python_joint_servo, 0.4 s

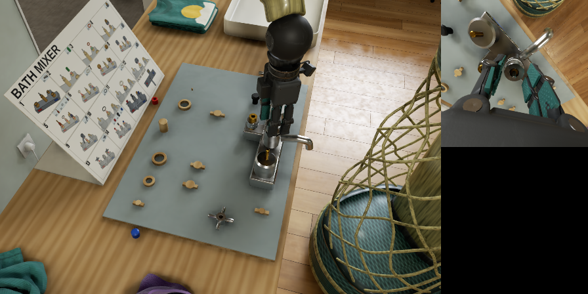R joints 119 22 33 127 -92 -40 -86, 543 -95 132, 0 0 -100, 4 100 0, 44. Torso joints 817. Camera 845 462 797, -18 -60 -78, -96 29 0
arm.servo_j([2.075, 0.387, 0.584, 2.212, -1.604, -0.690, -1.502])
arm.gripper.move(0.044)
torso.move(0.817)

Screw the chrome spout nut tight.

arm.servo_j([2.077, 0.380, 0.581, 2.208, -1.587, -0.688, -1.865])
arm.gripper.move(0.004)
